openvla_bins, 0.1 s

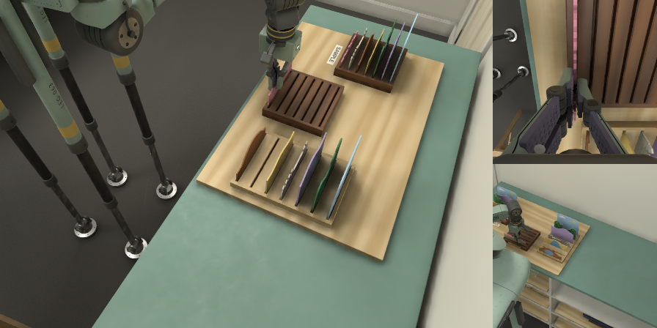R 77 -207 999, 0 57 82, 90 36 -25, 2. Base. Camera 794, 0 -57 -82

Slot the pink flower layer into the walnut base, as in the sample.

128 129 129 128 128 128 1 128 128 128
